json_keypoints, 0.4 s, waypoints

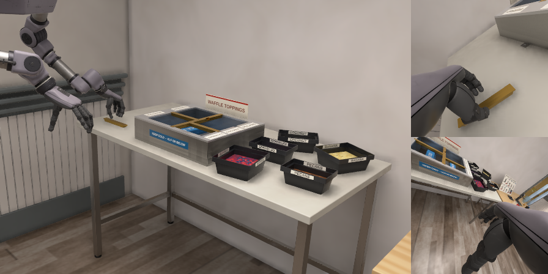R 270 -281 1014, 0 0 -100, 97 25 0, 96, tips 15 -12 123, 26 105 124, 5 106 125, -16 106 122, -40 102 103. L 191 469 847, 7 -6 -100, -64 -77 0, 36, tips 15 -22 124, 23 -72 125, 5 -72 125, -13 -73 122, -34 -73 109. Base. Camera 798 -1531 1427, -7 95 -31, 100 9 4
{"right": {"points": [269.7, -280.2, 1134.1, 213.4, -295.0, 1014.2, 325.8, -266.3, 1013.9], "thumb": [15.0, -12.1, 123.1], "index": [25.9, 105.4, 124.4], "middle": [5.0, 106.3, 125.3], "ring": [-16.1, 106.2, 121.7], "little": [-39.7, 102.0, 103.2]}, "left": {"points": [182.9, 476.2, 966.3, 173.1, 447.8, 846.8, 208.8, 490.4, 846.7], "thumb": [15.1, -21.7, 124.1], "index": [22.8, -72.3, 125.3], "middle": [5.0, -72.2, 125.1], "ring": [-13.1, -72.6, 122.0], "little": [-33.6, -73.4, 109.4]}, "base": [0.0, 0.0, 0.000]}

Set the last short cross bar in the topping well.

{"right": {"thumb": [15.0, -12.0, 123.1], "ring": [-16.1, 106.2, 121.8]}, "left": {"points": [182.1, 475.5, 937.9, 175.6, 451.0, 818.4, 204.7, 486.3, 818.3], "thumb": [15.1, -26.7, 124.1], "index": [22.8, -67.3, 125.3], "middle": [5.0, -67.2, 125.1], "ring": [-12.1, -66.7, 122.0], "little": [-32.6, -68.4, 109.4]}}
